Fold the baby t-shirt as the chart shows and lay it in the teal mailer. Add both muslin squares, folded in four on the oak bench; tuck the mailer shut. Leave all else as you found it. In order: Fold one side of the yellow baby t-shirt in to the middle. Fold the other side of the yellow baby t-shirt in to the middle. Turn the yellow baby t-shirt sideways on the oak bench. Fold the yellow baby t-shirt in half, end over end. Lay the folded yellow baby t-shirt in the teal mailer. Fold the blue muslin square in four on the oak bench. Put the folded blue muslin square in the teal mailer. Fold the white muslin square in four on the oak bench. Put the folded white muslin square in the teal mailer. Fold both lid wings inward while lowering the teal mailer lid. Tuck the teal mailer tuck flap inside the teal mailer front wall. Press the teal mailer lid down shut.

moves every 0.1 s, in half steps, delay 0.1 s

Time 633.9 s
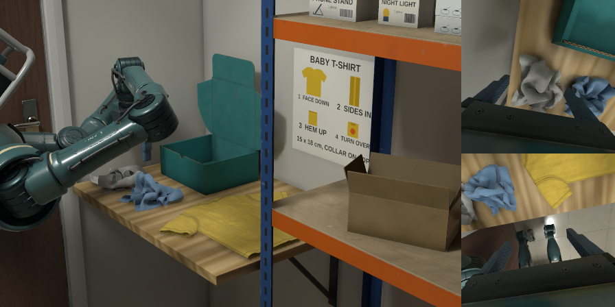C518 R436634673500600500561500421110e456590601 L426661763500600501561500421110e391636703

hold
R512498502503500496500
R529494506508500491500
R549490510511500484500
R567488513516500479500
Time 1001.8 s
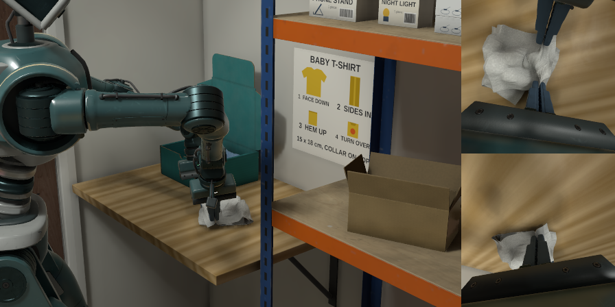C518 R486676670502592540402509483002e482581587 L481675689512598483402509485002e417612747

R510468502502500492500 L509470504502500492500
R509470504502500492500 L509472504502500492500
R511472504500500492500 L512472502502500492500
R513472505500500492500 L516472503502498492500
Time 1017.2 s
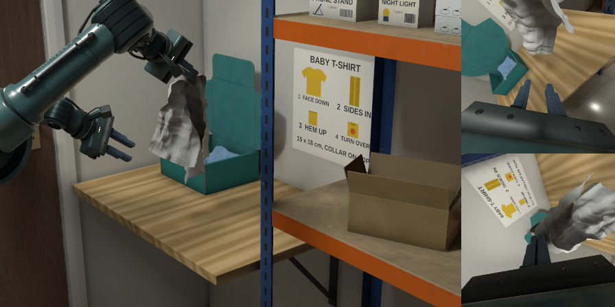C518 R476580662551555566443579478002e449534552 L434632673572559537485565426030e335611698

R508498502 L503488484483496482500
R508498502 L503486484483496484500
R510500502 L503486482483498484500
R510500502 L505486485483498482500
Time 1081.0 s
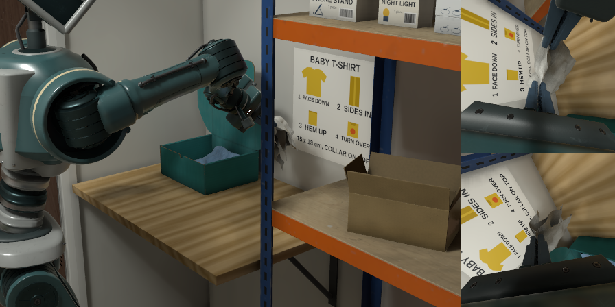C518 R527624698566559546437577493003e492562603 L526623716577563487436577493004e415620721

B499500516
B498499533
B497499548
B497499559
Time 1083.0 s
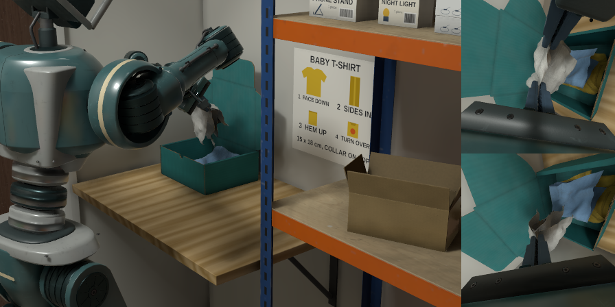C518 R482624752540559570446577466003e492562651 L473623767575563522446577466004e371620724

hold
hold
hold
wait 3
R506502503 L506502503
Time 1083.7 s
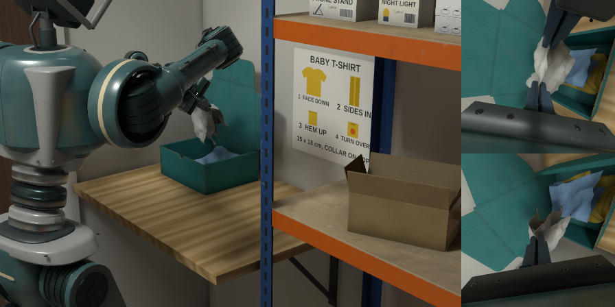C518 R483624752540559570446577466003e492562651 L473623768575563522445577466004e371620724

R511506508500500498500 L511506506500500498500
R516510511501498496500 L514508511502498498500
R518512512503498496500 L518512512503498496500
R520512512 L518512512
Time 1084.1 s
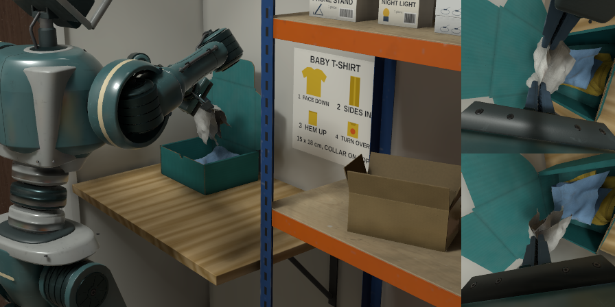C518 R485626754540558571448578466003e493564652 L476625770576561523447578466004e374620723

R520512512503498496500 L518514514503500496500
R516516511 L518514514503498496500
R516516511503500496500 L516516511
R516516511 L514516511502498498500
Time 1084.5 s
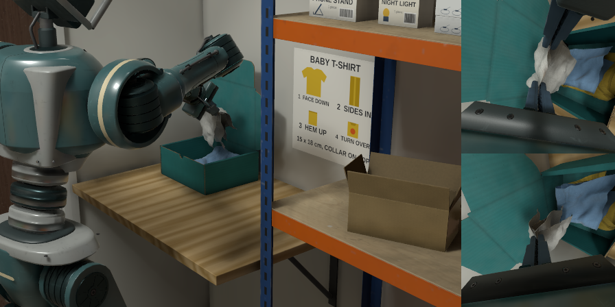C518 R490629757541556572449580467003e493568653 L480628772576560524449579467004e377620722

R514518511501500496500 L515516509503500496500
R515518509501498496500 L513520509
R513518509 L511520508500500498500
R515520507502500498500 L513520509503500496500
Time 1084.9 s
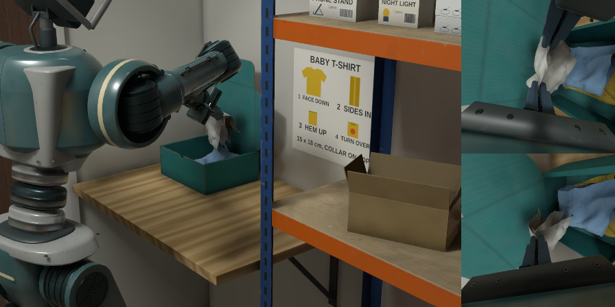C518 R493633759542554573451581467003e492572654 L483632774578558525450581468004e379620721

R513522509503500496500 L513522509
R511526508503500496500 L511526508503498496500
R511526508 L511526508
R509526506502500498500 L509526506500500498500
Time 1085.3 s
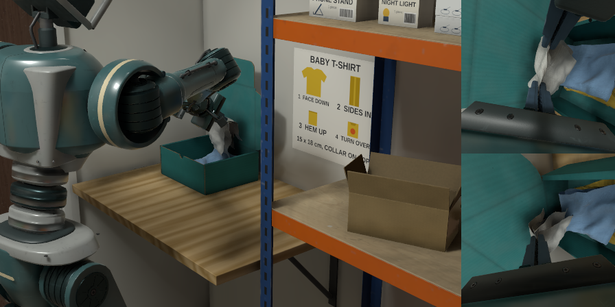C518 R495639760543552574453582469003e491577655 L486638776579556527452582469004e381622720

R507524503 L507524503
R504522501500500498500 L502522502
R500518500 L498520500
R493518495497500504500 L493518497500500502500
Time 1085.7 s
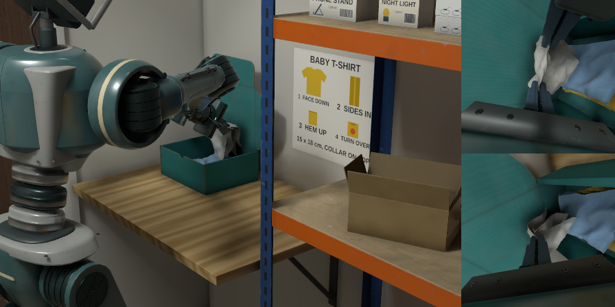C518 R496643761543551574454583469003e490581655 L487642777579555526453582469004e382622719

R487518491495500505500 L487516491497500506500
R486514489495500507500 L484514489495500507500
R484514489495500507500 L484514489494500509500
R485512491495500507500 L485516491494500509500
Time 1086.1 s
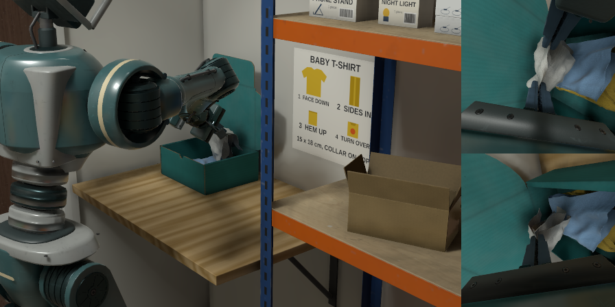C518 R493647759540556572450580466003e490581655 L483646774576560525449579467004e380624719

R487514491494500509500e500496500 L487514491495500507500
R489514492494500509500e500498502 L489514492495500507500
R487514491494500509500e500496500 L489514492494500509500
R487514491494500509500 L489514494494500509500
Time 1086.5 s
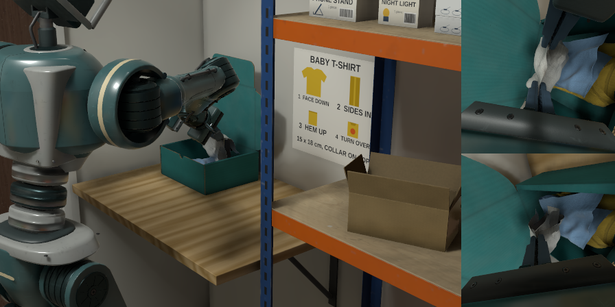C518 R490650757537562570444574463003e490581655 L481649773572566522444574463004e379624719

R489512494494500509500 L489512494494500509500
R489512494494500509500 L489512494494500509500
R491512492494500509500 L489512494494500509500
R491510494494500509500 L491510494494500509500
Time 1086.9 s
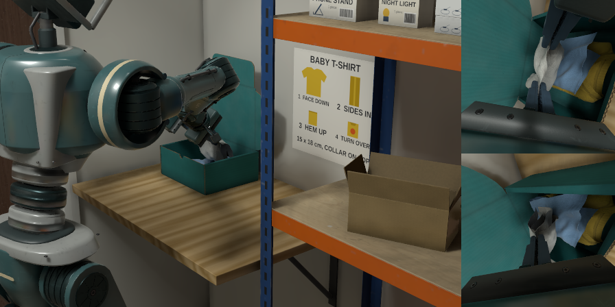C518 R488653755532567567439569460003e491581655 L478652771568571519439568460004e379623720

R493508497495500507500 L495508495495500507500
R496504497
hold
hold
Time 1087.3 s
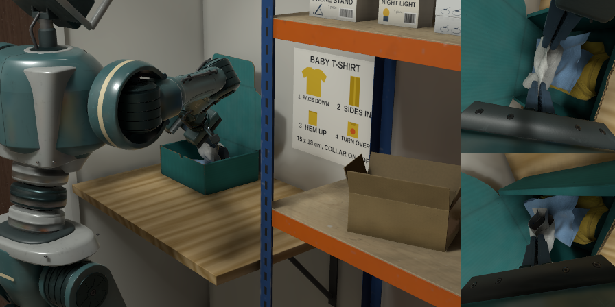C518 R487654755530570565437566459003e491581655 L478653771565574517437566458004e380623720

hold
R496504499498500502500 L496502499499500504500
R494506497497500506500 L493506497497502506500
R491510494494500509500 L489510494494502509500
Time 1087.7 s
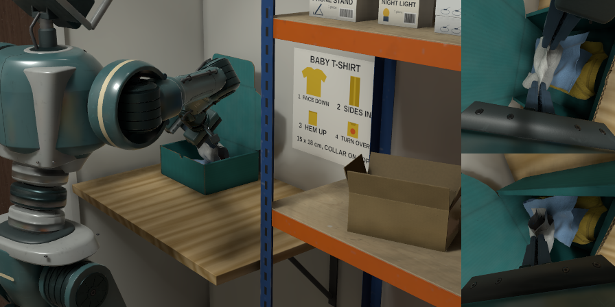C518 R486654755529571564436564458003e491581655 L477653770564575516435564458004e380622720

R489512492491498513500 L487512491492500511500
R487514491491500513500 L489514492491500513500
R489512492491500513500 L489514492491500513500
R489514492491500513500 L489512492491500513500
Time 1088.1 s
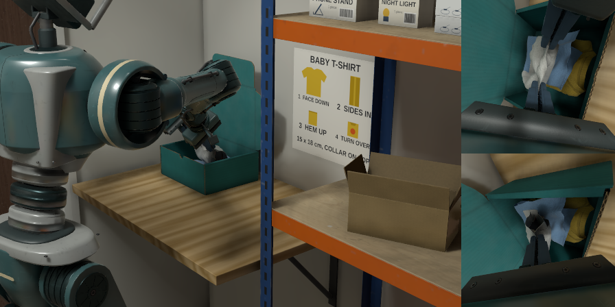C518 R484657753522577560430555454003e491583654 L474656769557582511430555455004e381621721

R489514492491500513500 L489512492491500513500
R489514492491500513500 L491514492491500515500
R491512492491500513500 L491514492491500515500
R491514492491500515500 L491514492491500513500
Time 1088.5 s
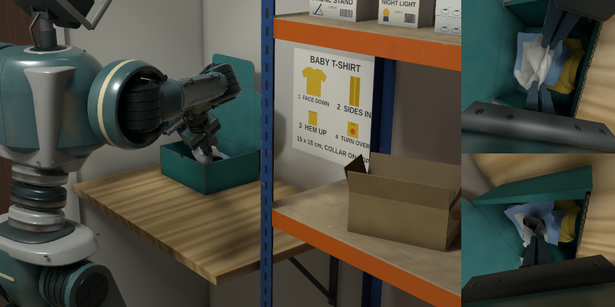C518 R482660751514582555426546451003e492585654 L472659767548588506425544452004e384618721

R489514494491500515500 L491514494491500513500
R491514494491500513500 L491514494491500513500
R491514492491500513500 L493514495491500513500
R493512495494500511500 L493512495491500513500
